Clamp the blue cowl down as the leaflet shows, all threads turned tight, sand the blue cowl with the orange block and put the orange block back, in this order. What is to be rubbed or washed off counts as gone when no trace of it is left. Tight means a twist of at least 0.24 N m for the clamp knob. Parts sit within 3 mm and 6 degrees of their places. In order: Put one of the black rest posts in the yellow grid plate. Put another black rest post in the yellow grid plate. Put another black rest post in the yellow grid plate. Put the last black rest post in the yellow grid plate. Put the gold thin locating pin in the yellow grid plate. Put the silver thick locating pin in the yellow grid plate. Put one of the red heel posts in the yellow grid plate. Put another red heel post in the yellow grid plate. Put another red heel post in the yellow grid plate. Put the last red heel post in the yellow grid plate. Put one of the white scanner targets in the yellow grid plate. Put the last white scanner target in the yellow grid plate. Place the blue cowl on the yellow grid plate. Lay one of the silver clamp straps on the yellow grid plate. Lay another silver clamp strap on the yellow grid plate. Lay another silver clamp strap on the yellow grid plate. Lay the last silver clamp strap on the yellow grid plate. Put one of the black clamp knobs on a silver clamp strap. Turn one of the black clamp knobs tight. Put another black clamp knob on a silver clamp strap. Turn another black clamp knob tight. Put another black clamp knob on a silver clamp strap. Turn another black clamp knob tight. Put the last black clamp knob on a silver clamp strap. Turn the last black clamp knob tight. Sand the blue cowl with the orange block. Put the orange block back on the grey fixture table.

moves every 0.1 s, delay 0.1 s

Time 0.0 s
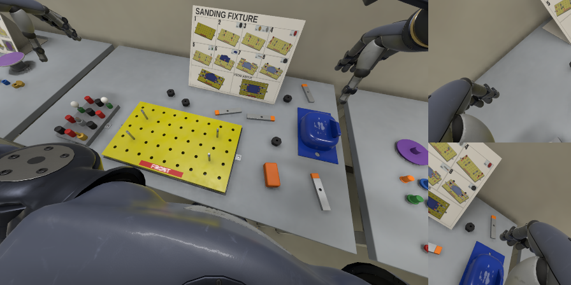C561 R576556319500600500536500593096t515488623i521606624m504606625r487607622l472604602e629533250 L388559362500600500464500407096t515512623i521394624m504394625r487393622l472396602e370530264 E521561

hold
R500497500 L500497500
R500491500e500491500 L500491500e500491500
R500483500e500482500 L500483500e500482500
R500477499e500478500 L500477499e500478500
R500474499e499477500 L500474499e500479501
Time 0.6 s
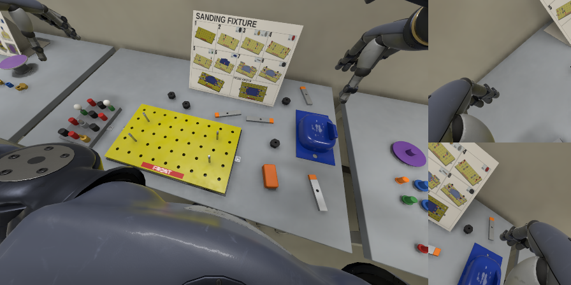C561 R576555319500600500536500593096t515488623i521606624m504606625r487607622l472604602e629534250 L388558362500600500464500407096t515512623i521394624m504394625r487393622l472396602e370531264 E521561

R500477500e500479500 L500477500e500481501
R500480500e500481500 L501480501e500481501
R500482500e500482500 L501482500e500481500
R501486500e501483499 L500485500e500481498
R501493500e501489499 Le500486498
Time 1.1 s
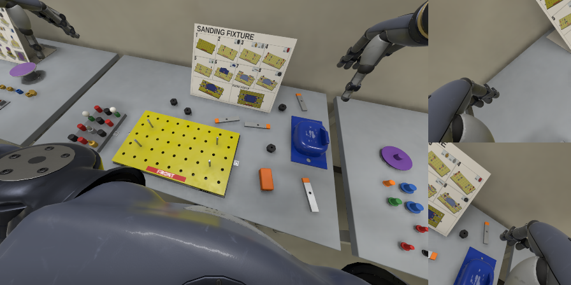C561 R576555319500600500536500593096t515488623i521606624m504606625r487607622l472604602e629534250 L388558362500600500464500407096t515512623i521394624m504394625r487393622l472396602e370530264 E521561

L500498499
R500500500
hold
hold
hold
R499500499500500501500
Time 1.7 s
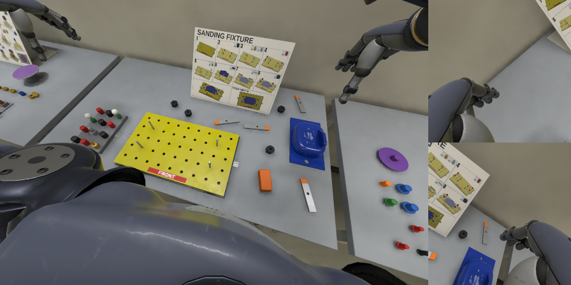C561 R576555319500600500536500593096t515488623i521606624m504606625r487607622l472604602e629533250 L388559362500600500464500407096t515512623i521394624m504394625r487393622l472396602e370529264 E521561

R497501499500500502500
R495502499499500505500
R492503498499500509500e502501496
R489504496499501512500e504502493
R485505494498502516500e504503492
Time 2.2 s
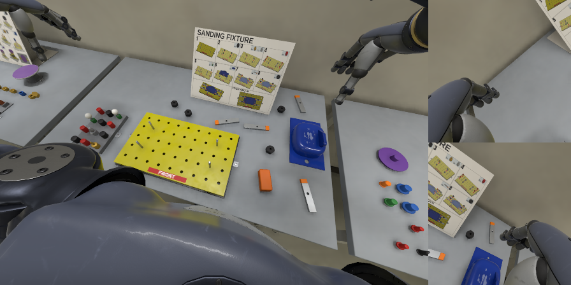C561 R573557318490599499536505593096t515488623i521606624m504606625r487607622l472604602e630534248 L388559362500600500464500407096t515512623i521394624m504394625r487393622l472396602e370529264 E521561

R482504493497502519500e504505492
R479502492496503522500e505507491
R476500490495505526500e506505487
R475496489494506529500e506507486
R474490488492507532500e506507485
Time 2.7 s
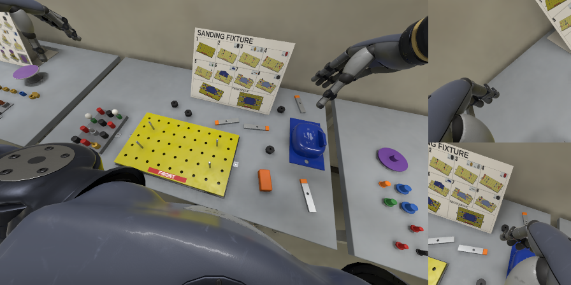C561 R558557313445583494535530589096t515488623i521606624m504606625r487607622l472604602e633537243 L388559362500600500464500407096t515512623i521394624m504394625r487393622l472396602e370529264 E521561

R474484488490509536500e506506483
R476478489488511539500e507508480
R480472491486513541500e506509480
R485465493483515543500e506510479 L500500500
R492459496481516545500e505508478
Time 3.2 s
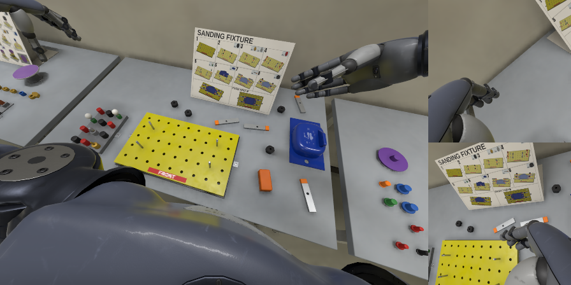C561 R545544308405530498519566573096t515488623i521606624m504606625r487607622l472604602e636542233 L388559362500600500464500407096t515512623i521394624m504394625r487393622l472396602e370529264 E521561

R502455501478517548500e505507475
R513453506476517550500e504508475
R524455510474518551500e503508475
R536459514472519552500e502506473
R548466517471519554500e501505472
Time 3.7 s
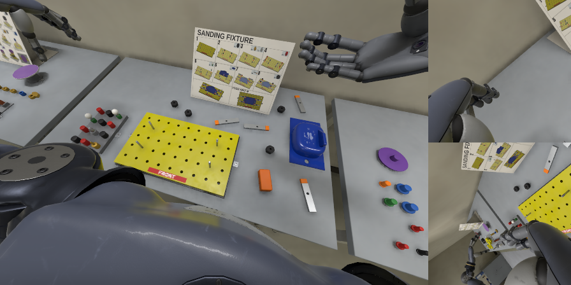C561 R551516312422449536463584539096t515488623i521606624m504606625r487607622l472604602e638545219 L388559362500600500464500407096t515512623i521394624m504394625r487393622l472396602e370529264 E521561

R558476518470518555500e500505471
R565488518471518555500
R567500515472518553500
R564511510474516550500
R557518504477514546500
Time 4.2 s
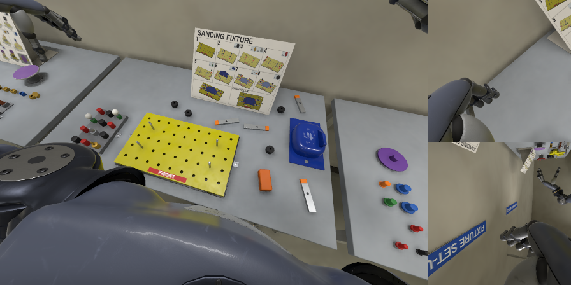C561 R588509323507445583409530528096t515488623i521606624m504606625r487607622l472604602e637547204 L388559362500600500464500407096t515512623i521394624m504394625r487393622l472396602e370529264 E521561

R549523500479512542500
R541526496480511538500
R536528493481511535500
R535531489481512535500
R537533484481514536500
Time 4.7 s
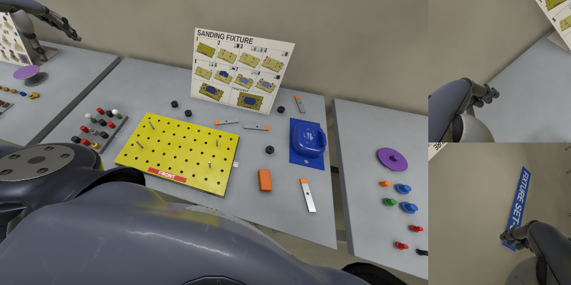C561 R614525321549503587416474548096t515488623i521606624m504606625r487607622l472604602e635546193 L388559362500600500464500407096t515512623i521394624m504394625r487393622l472396602e370529264 E521561

R540534477481517536500
R542535468481521536500
R540535460481524535500e490495474 Le500501500
R533532456482524532500
R525528455484523529500
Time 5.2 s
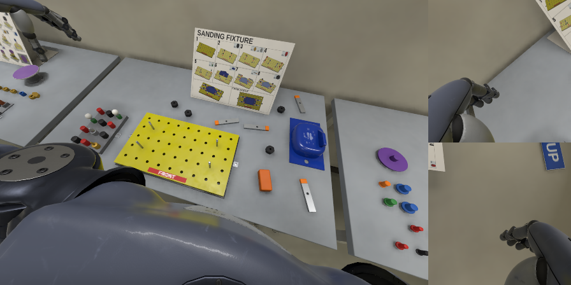C561 R638549301550571549475457587096t515488623i521606624m504606625r487607622l472604602e629544179 L388559362500600500464500407096t515512623i521394624m504394625r487393622l472396602e370530264 E521561

R517523456485521527500
R511520457486519525500
R506517459488517522500
R502514463489516519500
R498511467490514517500
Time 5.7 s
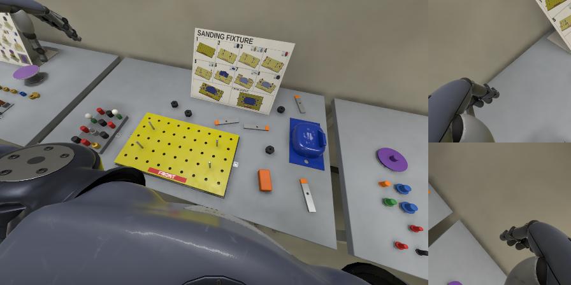C561 R642560278525595518520477595096t515488623i521606624m504606625r487607622l472604602e623543169 L388559362500600500464500407096t515512623i521394624m504394625r487393622l472396602e370530264 E521561

R496508471492511514500
R496506476493509512500
R496505481494507510500
R497503486495506507500
R498502490497504505500
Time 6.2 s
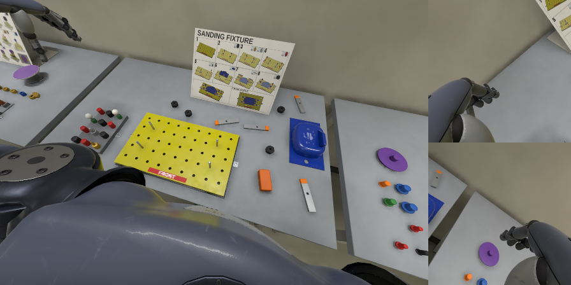C561 R639564263503600502541497591096t515488623i521606624m504606625r487607622l472604602e620541164 L388559362500600500464500407096t515512623i521394624m504394625r487393622l472396602e370530264 E521561

R499501495
hold
hold
R500500500
B498500505
B494500518
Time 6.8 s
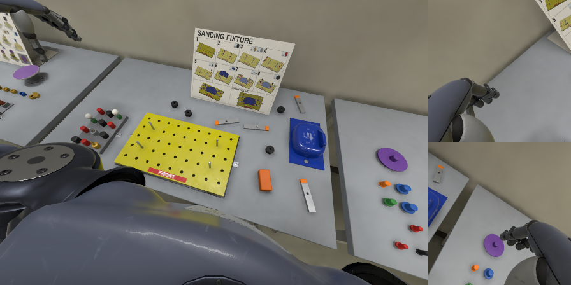C561 R639565261500600500544500590096t515488623i521606624m504606625r487607622l472604602e619541163 L388559362500600500464500407096t515512623i521394624m504394625r487393622l472396602e370530264 E521561

R499499500 B489500535
R498498499500500500500 L497499497 B485499549
R498499499 B482499559
L498500498 B480499565
R500500500 L500500499 B479499567
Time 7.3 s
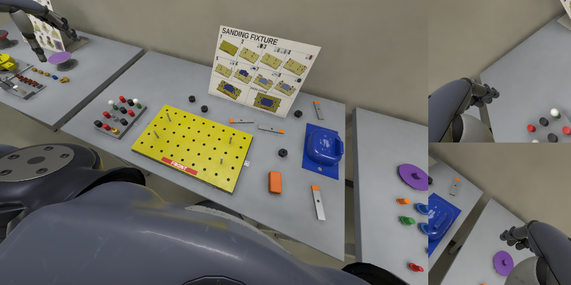C561 R639564262500600500544500590096t515488623i521606624m504606625r487607622l472604602e620541164 L388559362500600500464500407096t515512623i521394624m504394625r487393622l472396602e370530264 E521561

B479499566
B481499560
B484499550
L501500501 B488499537
L502500502 B493500521
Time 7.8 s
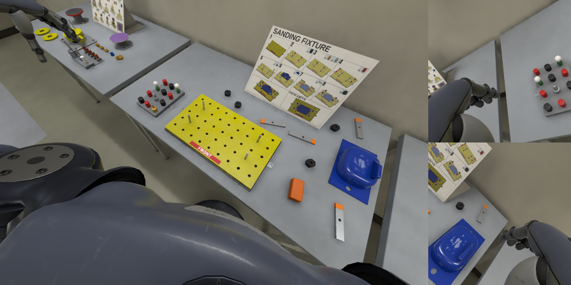C561 R638564262500600500544500590096t515488623i521606624m504606625r487607622l472604602e620541164 L388559362500600500464500407096t515512623i521394624m504394625r487393622l472396602e370530264 E521561

R502501500 L503500503
hold
hold
L500500500
hold
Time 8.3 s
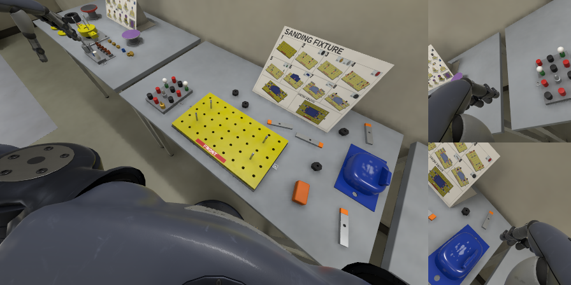C561 R638565261500600500544500590096t515488623i521606624m504606625r487607622l472604602e619541163 L388559362500600500464500407096t515512623i521394624m504394625r487393622l472396602e370530264 E521561

hold
hold
hold
hold
Li499500500m500513500r500505501
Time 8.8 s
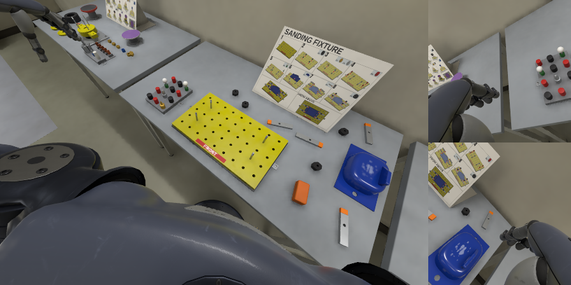C561 R638564261500600500544500590096t515488623i521606624m504606625r487607622l472604602e619541164 L388559362500600500464500407096t515512623i521394624m504394625r487393622l472396602e370530264 E521561

Li496500500m500539491r500528499l501515506
Li495500500m501557468r501560478l505546502
Li495500500m502547453r502559452l507564478
Lm502524459r504536447l506548454
Lr502509466l503520458
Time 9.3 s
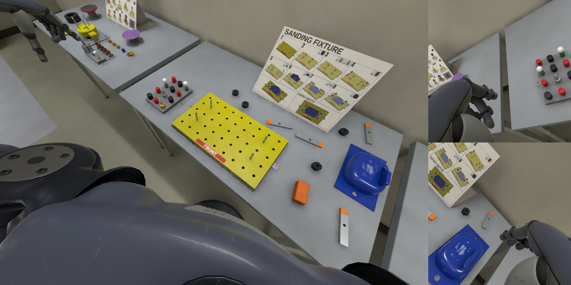C561 R638564261500600500544500590096t515488623i521606624m504606625r487607622l472604602e619541164 L388559362500600500464500407073t515512623i516395624m505454587r490458589l477453595e370530264 E521561

Ll500500478
Lr500499497l500499493
L501500500t500498501i500506502l501500497
L509506504500503500500t500490502i500516502r500500499
L520513509500506500500t500488501i500516501
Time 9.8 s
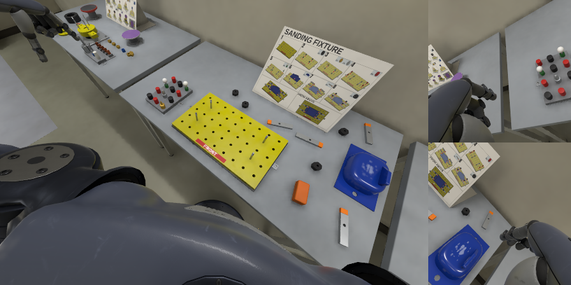C561 R638564261500600500544500590096t515488623i521606624m504606625r487607622l472604602e619541164 L390560363500600500462500407066t515510624i515401626m506457575r490460566l479461560e370530265 E521561

L529524512500508500500t500487501i500511500
L533532514500510500500i500509499
L534537514500511500500i500512500
L534538514500511500500t500497498i500512500
L533538513500511500500t500493499i500511500
